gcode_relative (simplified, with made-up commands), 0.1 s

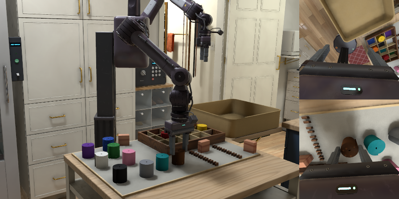R 247 -667 69, 0 0 -100, -84 -55 0, 51. L 441 -56 373, 0 0 -100, 0 -100 0, 110. Base. Camera 108 -1868 523, 2 98 -21, 100 -2 1

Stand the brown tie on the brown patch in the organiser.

T1 G91 G1 X2.4 Y5.2 Z14.8 A0.0 B0.0 C0.0 S41.2
